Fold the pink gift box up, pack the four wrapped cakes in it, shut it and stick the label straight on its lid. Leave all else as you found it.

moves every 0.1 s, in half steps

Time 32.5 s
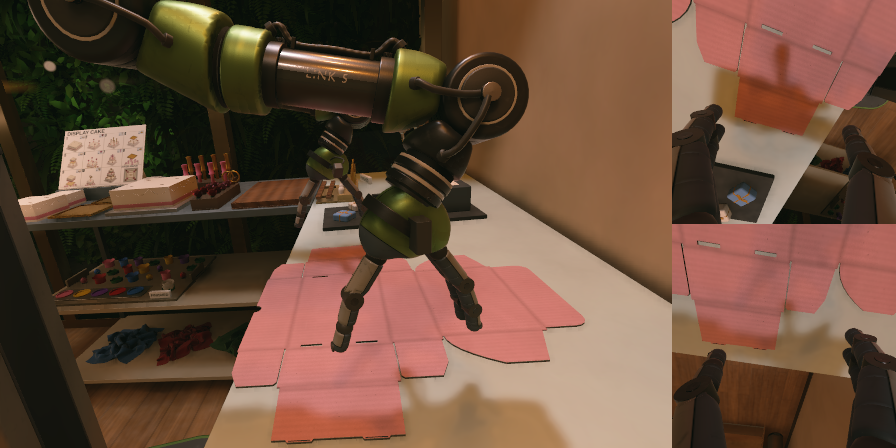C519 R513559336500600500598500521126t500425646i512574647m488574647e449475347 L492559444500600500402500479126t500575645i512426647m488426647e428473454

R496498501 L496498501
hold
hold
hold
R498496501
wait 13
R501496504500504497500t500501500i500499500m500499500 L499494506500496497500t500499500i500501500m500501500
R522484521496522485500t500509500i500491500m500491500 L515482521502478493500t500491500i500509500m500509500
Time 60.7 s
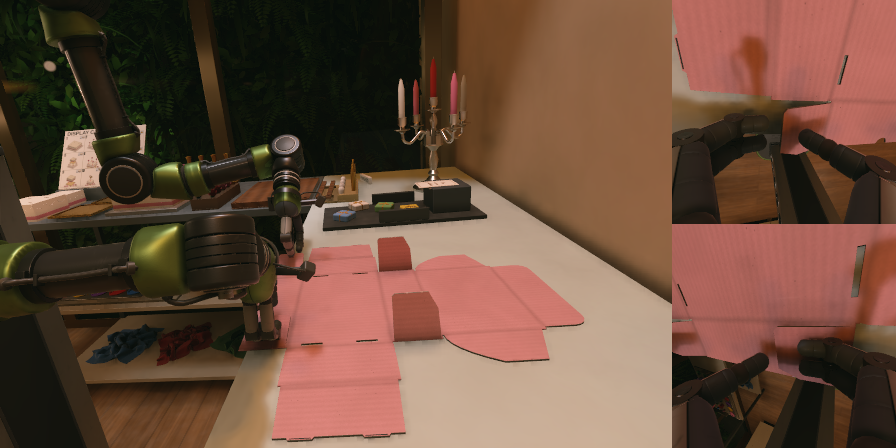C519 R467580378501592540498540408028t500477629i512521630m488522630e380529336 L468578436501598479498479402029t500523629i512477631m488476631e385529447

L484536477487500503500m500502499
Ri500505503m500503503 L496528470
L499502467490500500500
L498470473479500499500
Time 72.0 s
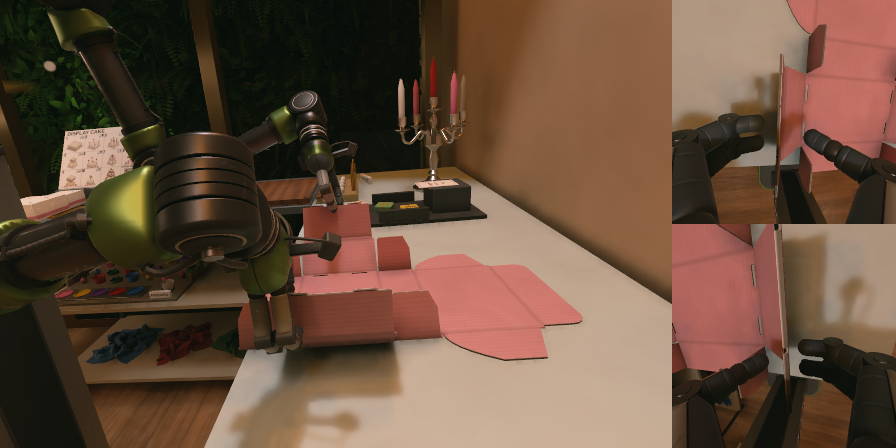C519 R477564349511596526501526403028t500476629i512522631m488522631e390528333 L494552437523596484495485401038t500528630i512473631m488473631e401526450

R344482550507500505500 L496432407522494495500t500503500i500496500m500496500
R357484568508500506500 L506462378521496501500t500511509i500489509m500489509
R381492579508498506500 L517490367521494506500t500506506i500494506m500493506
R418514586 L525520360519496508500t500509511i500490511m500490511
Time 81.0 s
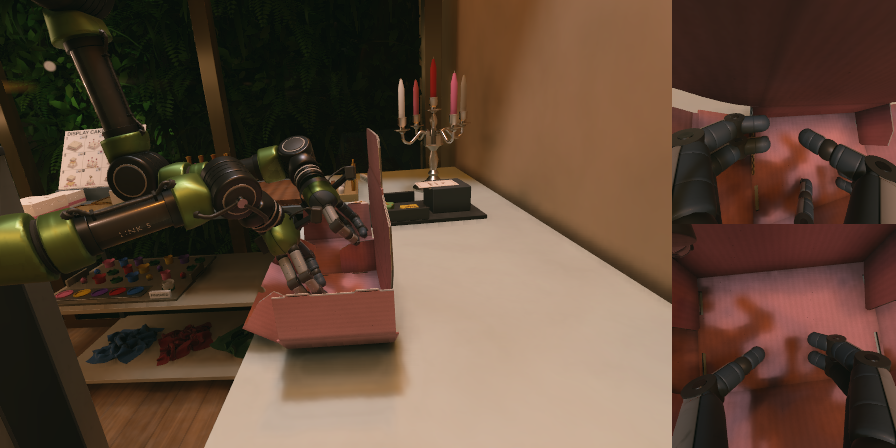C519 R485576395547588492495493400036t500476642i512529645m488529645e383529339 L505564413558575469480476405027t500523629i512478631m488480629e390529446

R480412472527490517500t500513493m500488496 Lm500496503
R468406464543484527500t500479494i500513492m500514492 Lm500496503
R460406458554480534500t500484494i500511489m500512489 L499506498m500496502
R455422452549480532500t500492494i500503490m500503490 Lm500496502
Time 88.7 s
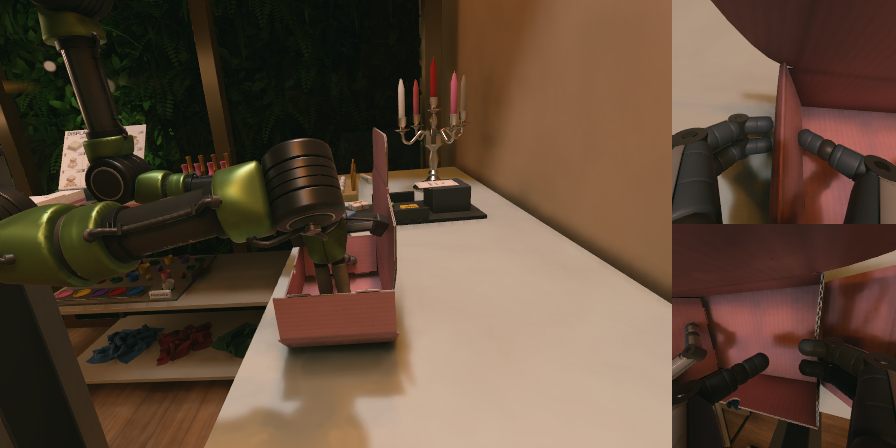C519 R495567373511595530502530405028t500477629i512522631m488521630e403525337 L503576420570571494495496400021t500520628i512482629m488482629e379529446

L501504504512488498500t500493497i500504499m500504499
L500504503510488500500t500493497
Ri500505503 L501508502508490501500t500492497i500504499m500504499
Rm500504502 L501510502506494501500t500492497i500504499m500504499
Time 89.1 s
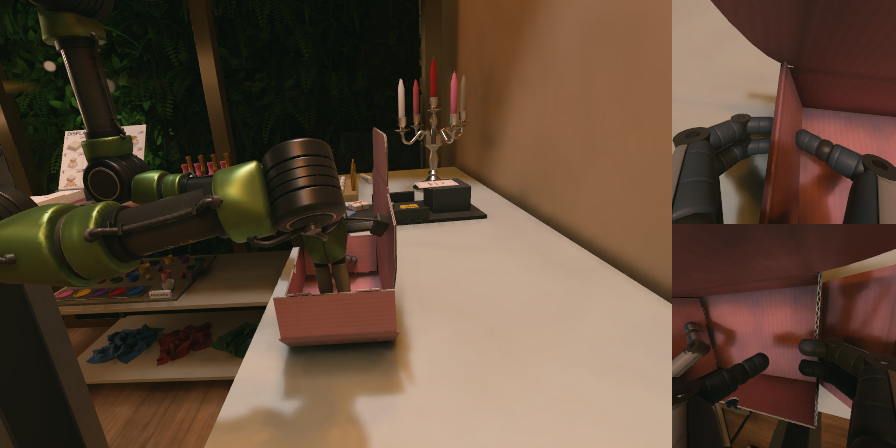C519 R495567373511595530502530405028t500477629i512522631m488521630e404525337 L503576421571570503502503400017t500518627i512484628m488483628e378529446

L501516502506496501500t500492497i500505499m500505499
L500522503
Rm500504503 L500528503t500492497i500506498m500506498
L500530503i500507498m500507498
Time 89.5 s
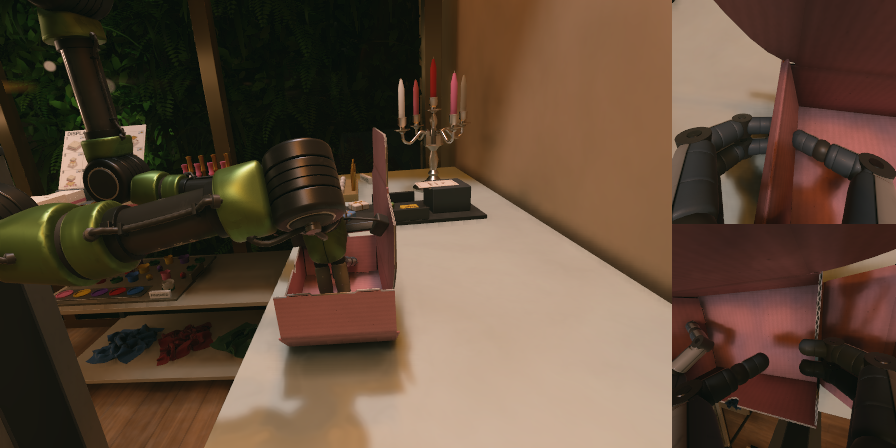C519 R495567373511595530502530405028t500477629i512523631m488522630e404525337 L504578421571570506504505400012t500514625i512485628m488485628e378529446

L498532501t500494499i500507498m500507498
Ri500504502 L498534501t500493497
L497534500498500501500t500493497i500507498m500507498
Rm500503502 L497534500t500493497i500508498m500508498
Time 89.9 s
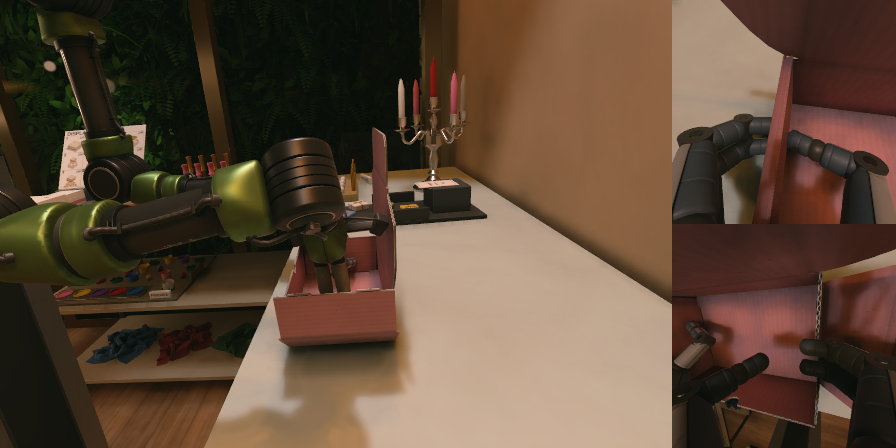C519 R495567373511595530502530405029t500477629i512523631m488522631e404525337 L504579421570571508506506400006t500509624i512486628m488486628e379529446

Ri500503502 Li500509497m500509497
Lt500495498i500510497m500510497
L499528498t500494497
Ri500502501 Li500510497m500511497
hold
Lt500495497i500509497m500509497
Lt500496498
Ri500501501 Li500508498m500508498
Lt500498499i500504499m500504499
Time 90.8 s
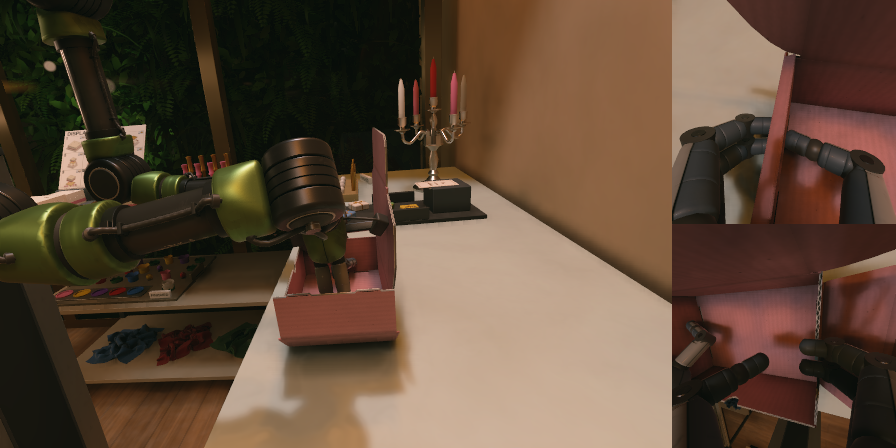C519 R495567373511595530502530405029t500477629i512523631m488522631e404525337 L503579421570571509507507400003t500508624i512487628m488487628e379529446

Rm500503501 L500530497t500500499i500501500m500501500
Lt500501500i500499500m500499500
L499530498t500502500i500499500m500499500
Ri500502501
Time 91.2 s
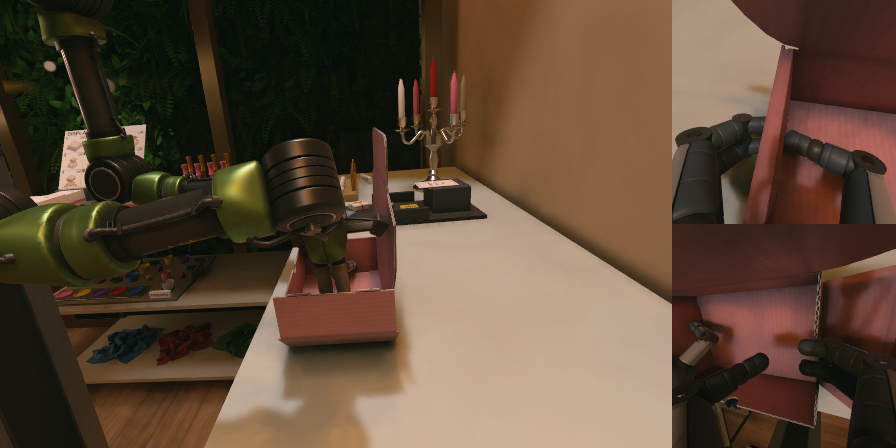C519 R495567373511595530502530405028t500477629i512522631m488522630e404525337 L504581421569572510507507400007t500509624i512484629m488484629e380529446

Rm500504502
Li500502499m500502499
hold
Li500503499m500503499
L498518501
R494508502i500503502m500504503
R490494503 L500514503i500504499m500504499
R484476503t500499500i500505502m500505503 L500510503
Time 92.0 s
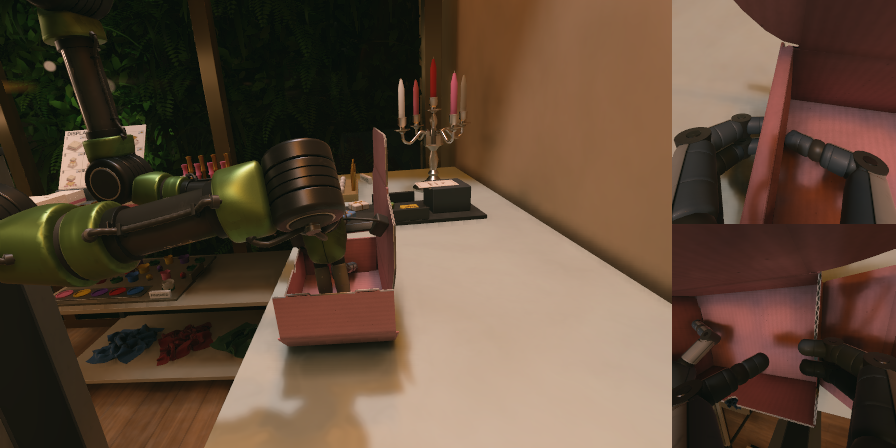C519 R495567373511595530502530405029t500477629i512523631m488523631e404525337 L504581421569572510507507400009t500510624i512484629m488484629e380529446

R481452490502500499500i500504501 L501504504495508494500i500503498
R484430464499500493500t500496500i500503499m500506500 L502500506i500503498m500503498
R494410404496500480500t500493500i500505499m500507499 L504496505
R504400347495502468500t500496500i500502499m500501498 L503492503
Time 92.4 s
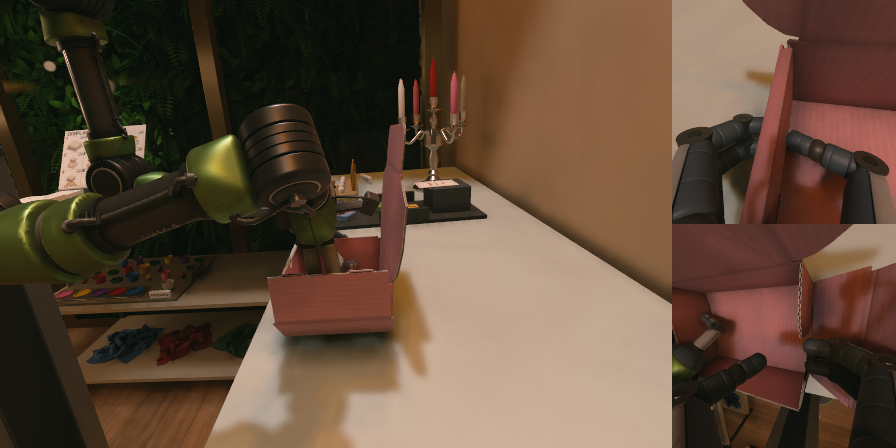C519 R493557367514594530503529404038t500473629i512527631m488529632e401526335 L504581422569572507504506400007t500510624i512486628m488486628e379529446

R508414315495502463500t500493501i500506500m500504499
R507444316498502466500i500504500
R503492340505498475500m500503500 Li500500501m500501499
R501536372512496483500m500501500
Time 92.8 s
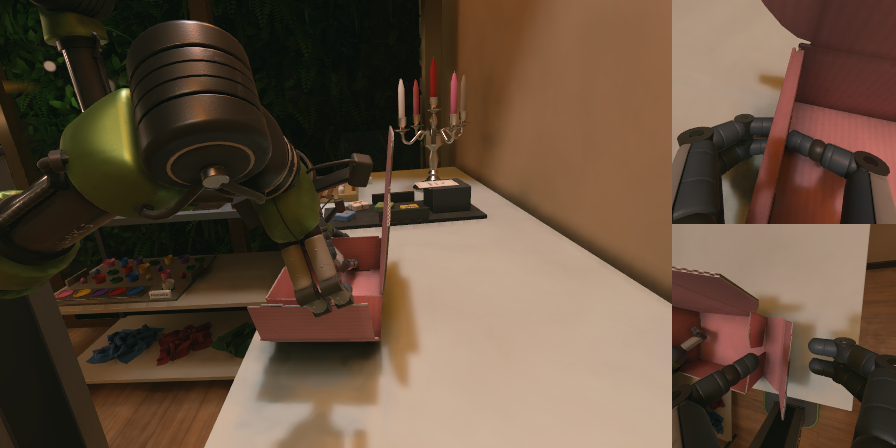C519 R495546338533590529508528404048t500467630i512532631m488532631e399526329 L504580422571571506503505400007t500510624i512487628m488486628e379529446

R499570413516494492500 Li500499501m500501500
R499584452517492496500 Li500499500
R499588483517492499500 Lt500499500
R499584506517492499500
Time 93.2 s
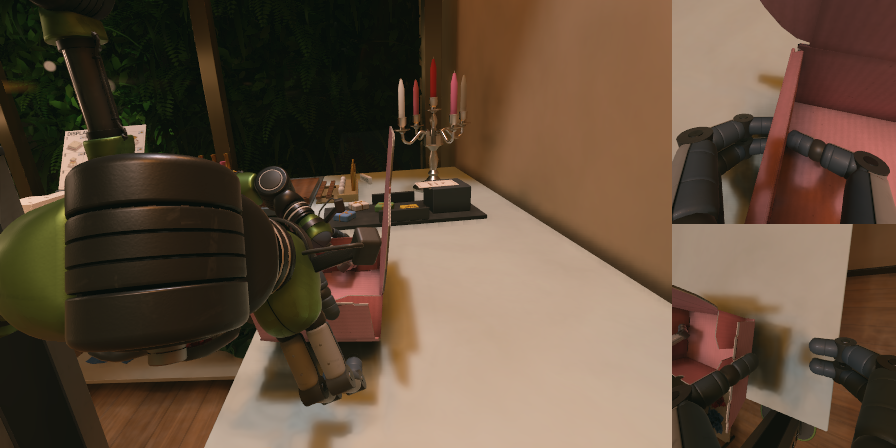C519 R495559326535585540513537408049t500466630i512532631m488533631e400525324 L504580422571571506503505400008t500510624i512486628m488485629e379529446

R500560526520492499500 Li500501500m500501499
R503532542522492498500
R502506563524490498500 Lt500499499
R503494583527490498500
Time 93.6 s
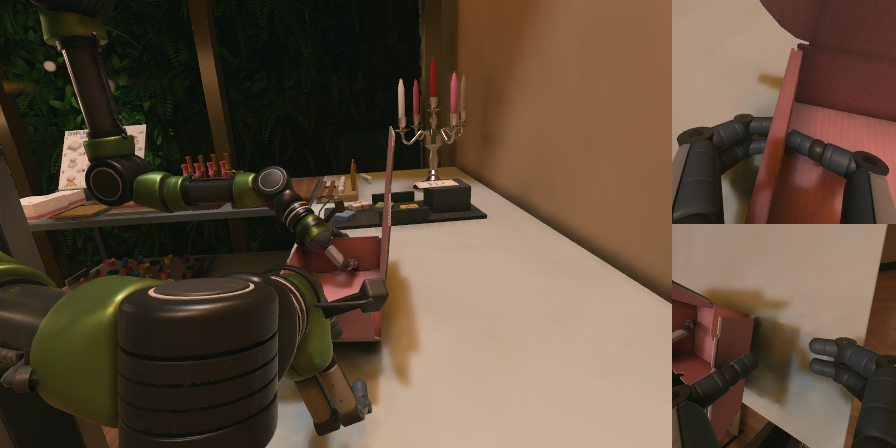C519 R496566332533579552518548414049t500466630i512532631m488533631e402525324 L504580422571571506503505400007t500510625i512486628m488485629e379529446

R502484600528490503500
R501480608527490504500
R502478610525490505500
R501482608522492505500
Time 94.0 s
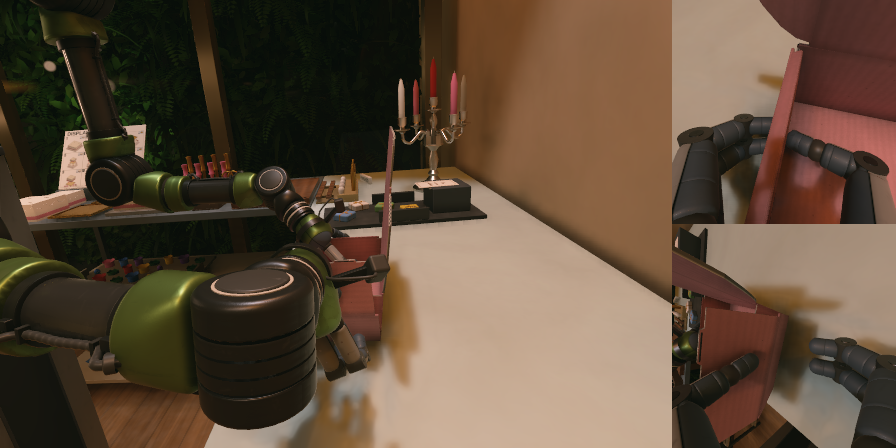C519 R496563350528571565522561424049t500466630i512532631m488533631e403525327 L504580422571571506503505400007t500510624i512486628m488485629e379529446

R501492595517494502500
R499502581510496500500
R500512560505498496500 Lt500499499
R503518544501500494500t500501500
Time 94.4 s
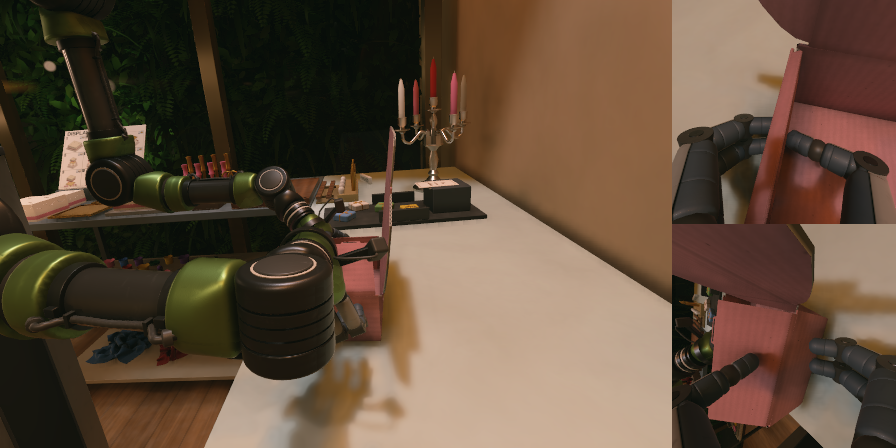C519 R497563364526566571524567430048t500467630i512532631m488533631e403525330 L504580422571571506503505400007t500510624i512486629m488485629e379529446

R507520531492504494500t500501499i500499499m500499499
R509520521482508491500t500499500i500500499m500499500
R513518515473512489500t500503499i500497499m500497499
R513520513466514487500t500507498i500495499m500495499
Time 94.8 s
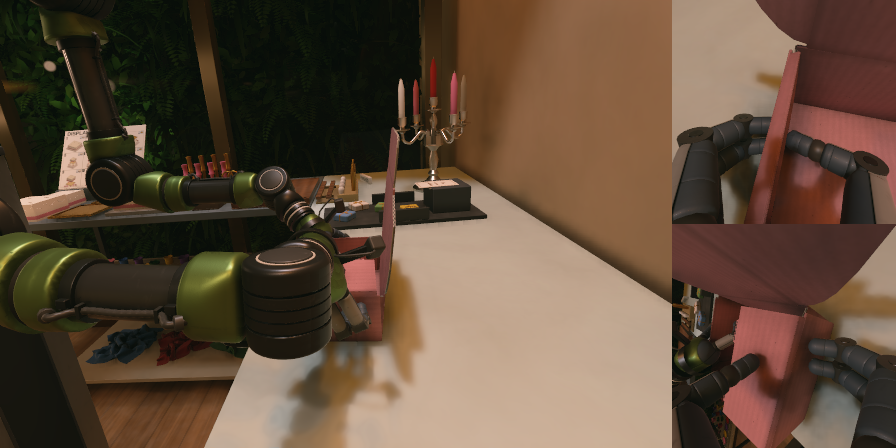C519 R498566368531570565524560424047t500467629i512532630m488531631e401526332 L504580422570571506503505400008t500510624i512486629m488484629e379529446

R513518510463518484500t500512496i500492498m500492497 Lt500499500i500502499
R512518505463518484500t500509497
R508512504474514488500t500498502i500500501m500501501
Rt500494503i500502502m500504502 Lm500503499
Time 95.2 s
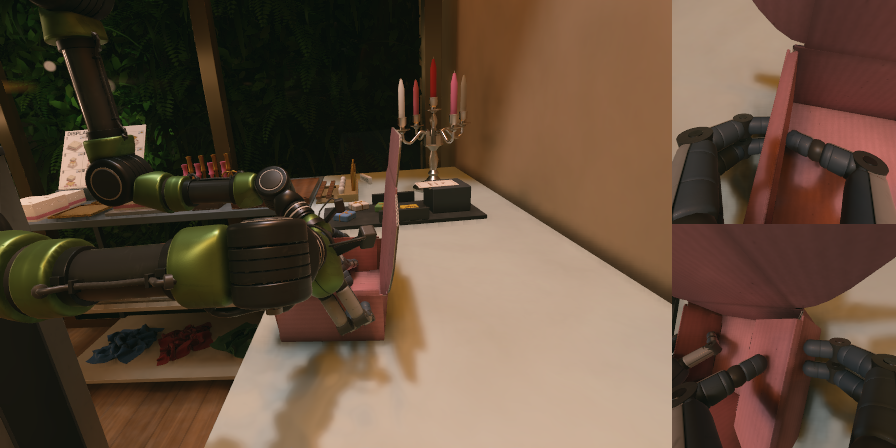C519 R501569369543578547521542412034t500475627i512527629m488525629e395527334 L504580422570571506503505400008t500510624i512485629m488484629e379529446

R503504500495502497500t500493503
R500502500t500495502i500502502
Ri500501500 Li500503498
Lm500503499
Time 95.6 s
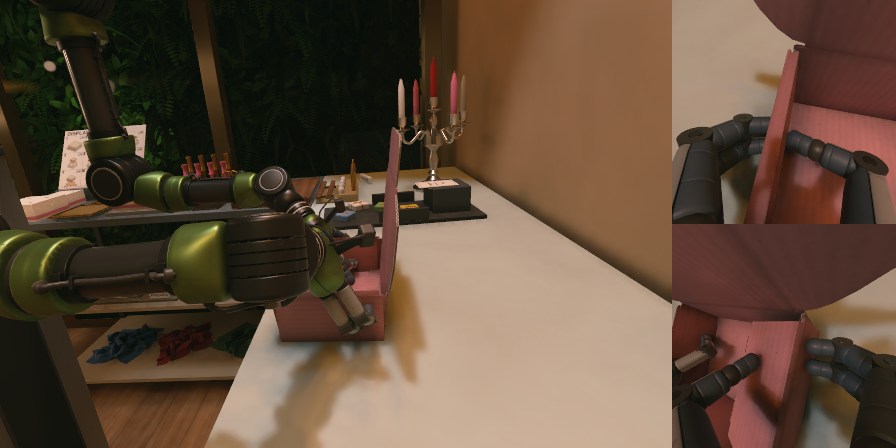C519 R502570369544578545520540411045t500467630i512530631m488530631e394527334 L504580422570571506503505400008t500510624i512485629m488484629e379529446

Ri500498499m500499500
Rt500503499i500496499m500497499 Li500503499
R500504500492504496500t500504498 Lm500503499
R504510499481512490500
